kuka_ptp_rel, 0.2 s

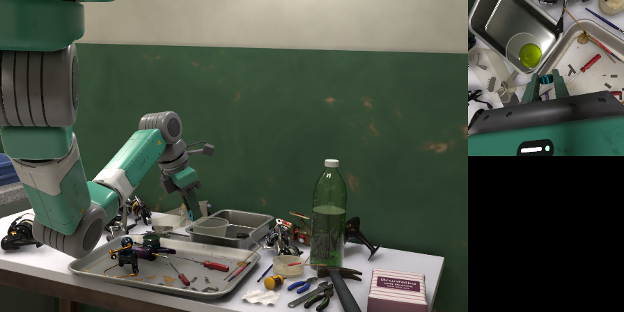R joints -32 37 29 88 -31 -98 -146, 609 69 860, 36 -21 -91, -62 -78 -7, 27. Torso joints 117. Camera -611 -563 1236, 90 39 -17, 41 -91 3

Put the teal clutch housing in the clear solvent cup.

PTP_REL {A1 3.08, A2 2.70, A3 -1.43, A4 -4.99, A5 2.66, A6 1.41, A7 -7.95}
GRIP(0.0)
